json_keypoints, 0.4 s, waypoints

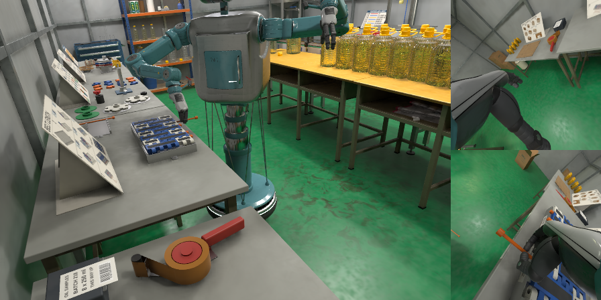R 428 -104 883, -10 -15 -98, 73 66 -17, 0, tips 18 36 106, 19 54 107, 7 44 68. L 304 500 1189, 0 0 -100, -97 -25 0, 96, tips 15 26 116, 21 -120 116, 4 -119 117. Base. Camera 1589 582 1365, -83 -35 -43, -35 93 -8
{"right": {"points": [439.2, -85.8, 1000.8, 420.4, -110.2, 884.4, 435.0, -97.0, 881.0], "thumb": [17.7, 35.6, 105.7], "index": [19.0, 53.6, 107.2], "middle": [6.8, 44.2, 67.6]}, "left": {"points": [303.9, 500.8, 1309.3, 247.6, 485.7, 1189.4, 359.8, 515.0, 1189.2], "thumb": [14.8, 25.6, 115.6], "index": [21.3, -119.7, 116.0], "middle": [3.7, -119.4, 117.4]}, "base": [0.0, 0.0, 0.000]}

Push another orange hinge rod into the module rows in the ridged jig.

{"right": {"points": [447.7, -94.8, 1000.6, 429.1, -119.3, 884.2, 443.7, -106.1, 880.8], "thumb": [17.8, 36.4, 105.8], "index": [18.9, 52.1, 106.4], "middle": [6.7, 44.2, 67.5]}, "left": {"points": [303.7, 501.1, 1309.5, 247.5, 486.1, 1189.6, 359.8, 515.2, 1189.4], "thumb": [14.4, 25.9, 115.5], "index": [21.2, -120.1, 116.1], "middle": [3.8, -119.1, 117.2]}}
